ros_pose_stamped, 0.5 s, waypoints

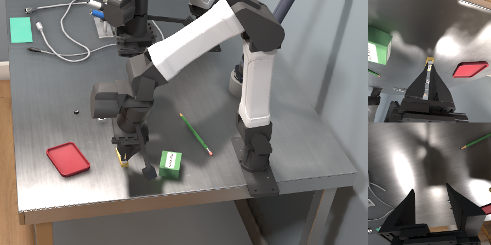R 269 1 102, -3 0 -100, -5 100 0, 75. L 363 285 26, 12 -44 -89, 99 11 7, 9. Camera 492 1324 939, -19 -77 -61, -98 17 9
right_pose: {position: {x: 0.2687, y: 0.0014, z: 0.1024}, orientation: {x: 0.025, y: -1.000, z: 0.001, w: 0.014}}
right_gripper: {position: 0.0750}
left_pose: {position: {x: 0.3626, y: 0.2846, z: 0.0261}, orientation: {x: 0.654, y: 0.719, z: -0.127, w: 0.196}}
left_gripper: {position: 0.0087}

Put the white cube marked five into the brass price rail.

right_pose: {position: {x: 0.2684, y: 0.0016, z: 0.1024}, orientation: {x: 0.025, y: -1.000, z: 0.001, w: 0.014}}
left_pose: {position: {x: 0.3620, y: 0.2836, z: 0.0239}, orientation: {x: 0.655, y: 0.719, z: -0.130, w: 0.193}}
left_gripper: {position: 0.0000}
